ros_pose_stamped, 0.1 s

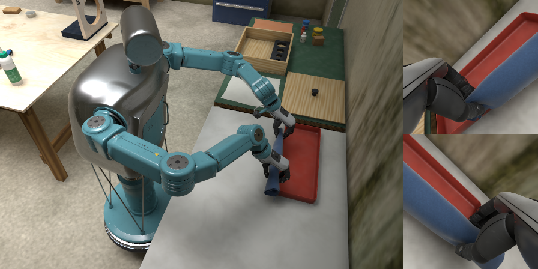R 647 -80 81, 0 0 -100, 100 0 0, 23, tips 15 26 124, 21 63 125, 4 64 126. L 646 122 88, 0 0 -100, -100 0 0, 3, tips 16 -34 125, 21 -52 126, 5 -51 126. Base. Camera 597 -775 962, -21 66 -72, 95 30 0
right_pose: {position: {x: 0.6467, y: -0.0798, z: 0.0807}, orientation: {x: -0.706, y: -0.708, z: -0.002, w: 0.001}}
right_gripper: {position: 0.0227}
right_thumb: {thumb_x: 0.0149, thumb_y: 0.0258, thumb_z: 0.1244}
right_index: {index_x: 0.0208, index_y: 0.0628, index_z: 0.1255}
right_middle: {middle_x: 0.0041, middle_y: 0.0643, middle_z: 0.1256}
left_pose: {position: {x: 0.6462, y: 0.1224, z: 0.0884}, orientation: {x: -0.707, y: 0.708, z: 0.000, w: 0.001}}
left_gripper: {position: 0.0027}
left_thumb: {thumb_x: 0.0157, thumb_y: -0.0336, thumb_z: 0.1254}
left_index: {index_x: 0.0208, index_y: -0.0518, index_z: 0.1259}
left_middle: {middle_x: 0.0050, middle_y: -0.0508, middle_z: 0.1258}
base: {forward: 0.0000, left: 0.0000, turn_left: 0.000}

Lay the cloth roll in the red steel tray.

right_pose: {position: {x: 0.6420, y: -0.0634, z: 0.0787}, orientation: {x: -0.706, y: -0.708, z: -0.002, w: 0.000}}
right_gripper: {position: 0.0077}
right_thumb: {thumb_x: 0.0164, thumb_y: 0.0373, thumb_z: 0.1221}
right_index: {index_x: 0.0204, index_y: 0.0553, index_z: 0.1233}
right_middle: {middle_x: 0.0043, middle_y: 0.0598, middle_z: 0.1245}
left_pose: {position: {x: 0.6413, y: 0.1398, z: 0.0863}, orientation: {x: -0.707, y: 0.707, z: 0.000, w: 0.001}}
left_gripper: {position: 0.0000}
left_thumb: {thumb_x: 0.0167, thumb_y: -0.0576, thumb_z: 0.1166}
left_index: {index_x: 0.0197, index_y: -0.0379, index_z: 0.1200}
left_middle: {middle_x: 0.0050, middle_y: -0.0434, middle_z: 0.1220}
base: {forward: 0.0000, left: 0.0001, turn_left: 0.000}
